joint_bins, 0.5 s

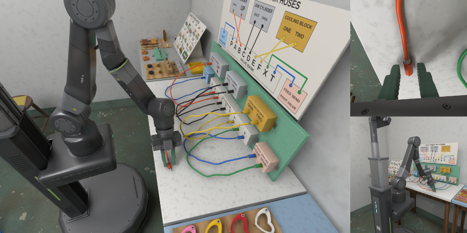R joints 18 34 119 -52 32 124, 386 -249 822, -4 -43 -90, 99 -10 0, 25. Torso joints 380. Base. Camera 278 -635 1439, 24 70 -68, 94 -33 0

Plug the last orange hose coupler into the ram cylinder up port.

130 131 128 123 125 132 57 128 128 128 128
